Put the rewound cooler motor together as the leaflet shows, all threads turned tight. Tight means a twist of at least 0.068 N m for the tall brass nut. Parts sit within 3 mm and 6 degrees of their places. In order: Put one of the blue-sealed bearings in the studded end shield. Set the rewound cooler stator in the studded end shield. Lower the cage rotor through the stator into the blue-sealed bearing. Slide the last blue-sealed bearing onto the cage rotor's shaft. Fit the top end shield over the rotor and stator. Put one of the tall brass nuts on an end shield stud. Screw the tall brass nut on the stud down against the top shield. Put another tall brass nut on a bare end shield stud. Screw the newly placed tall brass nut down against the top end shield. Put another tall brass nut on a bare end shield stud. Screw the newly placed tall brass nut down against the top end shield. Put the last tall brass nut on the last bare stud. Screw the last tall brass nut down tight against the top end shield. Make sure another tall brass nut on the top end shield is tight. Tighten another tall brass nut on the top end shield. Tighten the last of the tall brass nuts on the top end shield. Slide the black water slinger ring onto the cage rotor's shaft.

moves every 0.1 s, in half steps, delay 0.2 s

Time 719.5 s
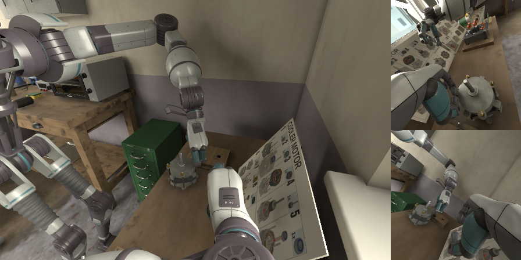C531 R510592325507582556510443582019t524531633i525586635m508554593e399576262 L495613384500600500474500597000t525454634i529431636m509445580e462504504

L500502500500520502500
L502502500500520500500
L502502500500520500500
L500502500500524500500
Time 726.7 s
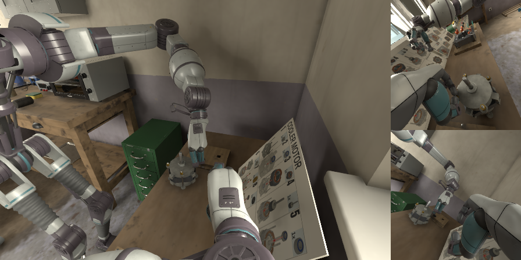C531 R510592325507582556510443582019t524531633i525586635m508554593e399575262 L495613384501600501492499600000t525454633i529430636m509445583e462508505

hold
Lt501486492i500515491m500499499
L498502502500502500500
L498502502500508500500t502484492m500500498
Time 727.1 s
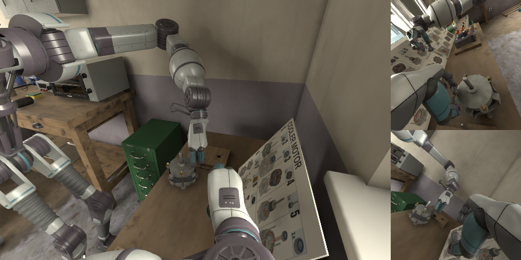C531 R510592325507582556510443582019t524531633i525586635m508554593e399575262 L495613384500600501492499600000t525454633i532431636m509445582e462508505

L500502500500516500500
L500502500500520500500t503484491i495515490
L500502500500520500500
L502502500500520500500t505483490i497517489m500499499
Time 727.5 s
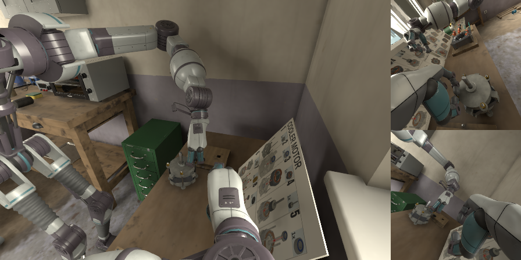C531 R510592325507582556510443582019t524531633i525586635m508554593e399575262 L495613384500600501499499600000t524454633i535431636m509445580e462510505

L506502499500520500500
L506502499500520500500
L504504499500522500500e505510493
L502504500500522500500
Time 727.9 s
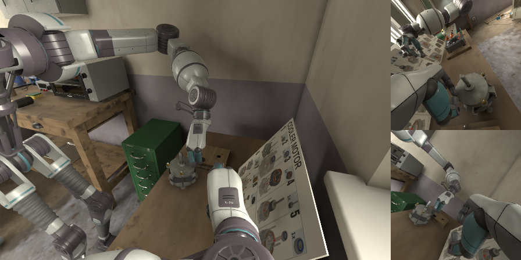C531 R510592325507582556510443582019t524531633i525586635m508554593e399575262 L495613383500600501513499599000t524454633i527430636m509444579e462514504

L502504500500520500500
L502504500500520500500
L502504502500520500500
L502504500500524500500
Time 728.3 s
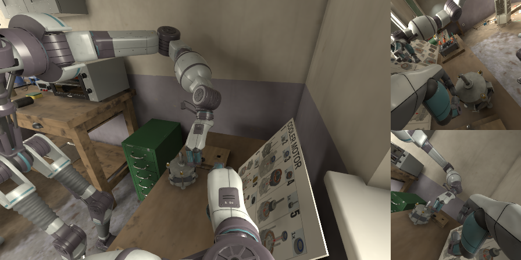C531 R510592325507582556510443582019t524531633i525586635m508554593e399575262 L495613383501600500525499597000t526455634i527430636m509444579e463516502

L502504500500528500500
L500504500500530500500e513508476
L500504500500530500500
L500504502500530500500
